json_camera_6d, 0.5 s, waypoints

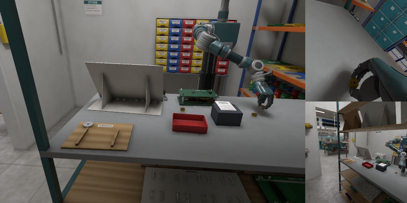R 624 25 1023, -2 92 39, 26 38 -89, 18, tips 14 30 124, 24 64 125, 6 62 125, -10 43 56, -22 42 51. Base. Camera 455, 2 -92 -39
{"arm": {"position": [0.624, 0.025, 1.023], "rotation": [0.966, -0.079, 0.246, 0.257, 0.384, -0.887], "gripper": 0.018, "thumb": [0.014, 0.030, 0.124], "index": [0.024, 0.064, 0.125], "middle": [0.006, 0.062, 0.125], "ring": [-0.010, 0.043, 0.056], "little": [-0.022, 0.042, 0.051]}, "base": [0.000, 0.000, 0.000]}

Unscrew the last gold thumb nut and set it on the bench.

{"arm": {"position": [0.624, 0.035, 1.028], "rotation": [0.966, -0.080, 0.247, 0.258, 0.380, -0.888], "gripper": 0.004, "thumb": [0.016, 0.041, 0.122], "index": [0.022, 0.058, 0.123], "middle": [0.006, 0.057, 0.123], "ring": [-0.010, 0.043, 0.056], "little": [-0.022, 0.042, 0.051]}, "base": [0.000, 0.000, 0.000]}
